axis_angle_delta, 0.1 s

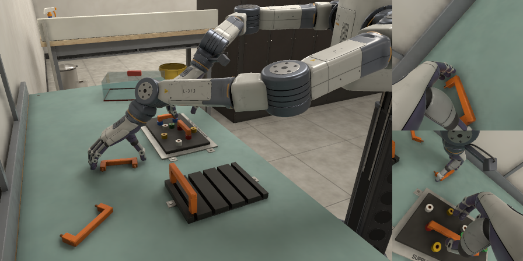R 606 147 94, 1 4 -100, 87 48 3, 45, tips 15 17 124, 24 77 125, 6 76 125, -10 40 66, -21 39 60. L 766 320 15, 1 0 -100, -96 -27 -1, 96, tips 16 19 119, 21 -112 121, 4 -113 122, -13 -113 118, -28 -111 97. Base. Camera 480 1031 470, 9 -89 -44, -100 -10 -1

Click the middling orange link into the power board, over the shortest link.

right position: -0.5 -1.2 1.8; rotation: 0.77 -0.05 0.64 3.9; thumb: 0.0 0.0 0.0; index: -0.1 0.0 0.0; middle: 0.0 0.0 0.0; little: -0.1 0.0 -0.1
left position: 0.0 0.0 0.0; gripper: 9.5; thumb: -0.1 -1.0 0.5; index: 0.0 1.2 0.5; middle: 0.0 1.2 0.4; ring: 0.0 1.2 0.3; little: 0.0 1.0 0.7
base: 0.0 0.0 0.0
